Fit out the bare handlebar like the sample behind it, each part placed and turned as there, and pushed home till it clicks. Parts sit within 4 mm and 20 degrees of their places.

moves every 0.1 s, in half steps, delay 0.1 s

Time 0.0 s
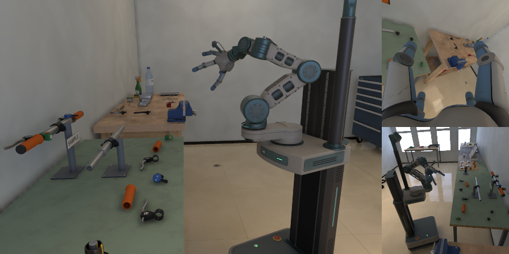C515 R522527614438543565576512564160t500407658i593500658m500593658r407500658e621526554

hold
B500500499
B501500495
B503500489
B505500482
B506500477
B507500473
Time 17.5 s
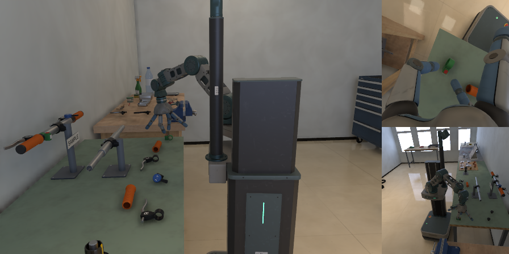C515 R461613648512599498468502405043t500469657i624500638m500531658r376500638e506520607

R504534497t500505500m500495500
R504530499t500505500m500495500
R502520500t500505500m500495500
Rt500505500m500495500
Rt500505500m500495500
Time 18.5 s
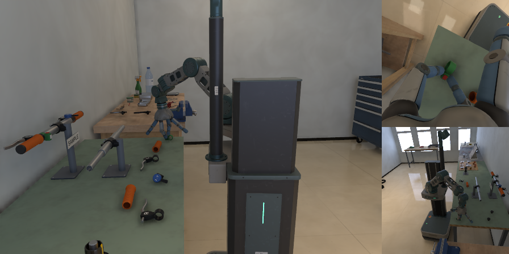C515 R461620647512599498468502405014t500484658i624500638m500517658r376500638e504522609

Rt500515491i498500502m500477486r502500502
Rt500529478i495500504m500457464r505500504
Rt500538466i493500506m500448442r507500506
Rt500536469i493500506m500449444r507500506
Rt500536470i493500505m500448444r507500505
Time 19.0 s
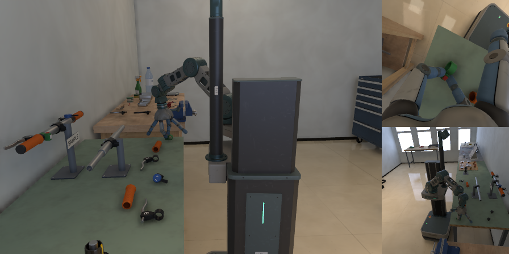C515 R461620647512599498468502405008t500488655i619500643m500515657r381500643e504522609

Ri493500505r507500505
R500496500t500536471i493500505r507500505
R500480498500502500500i493500505r507500505
R499460494500506502500i493500505r507500505
R495450479505516507500
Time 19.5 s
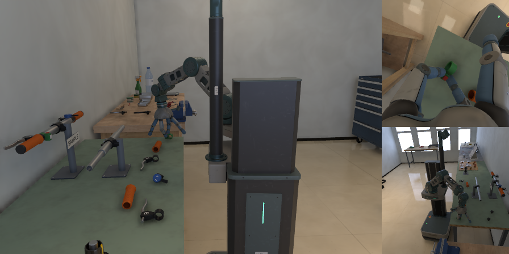C515 R461617647511599498467502406008t500488655i609500650m500515658r391500650e505521609

R488450461508530511500
R483456446508540515500t500535472i500500499m500448443r500500499
R480462438507548519500
R480466438505550519500i499500500r500500499
R478468439505550519500i495500503r505500503
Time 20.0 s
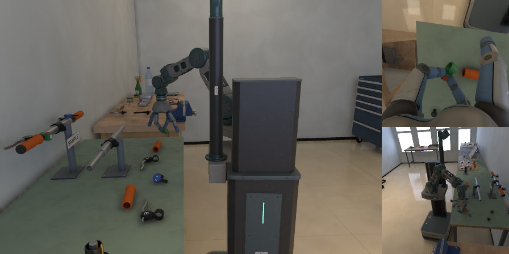C515 R457606635498600504437502422008t500488655i605500652m500515658r395500652e512511599

R478472441503552520500i493500504r508500504
R481474442499552520500
R483476446497550521500
R481476446495550521500
R481476446493552521500
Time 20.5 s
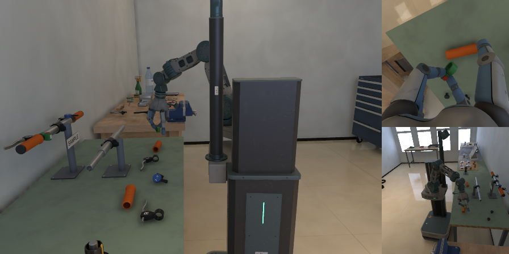C515 R451598620483598510410488459008t500488655i599500656m500515658r402500656e520503587

R481478446491552520500
R482480448489552520500m500448442
R482480448487552520500
R484478448485550521500
R484478448483550519500
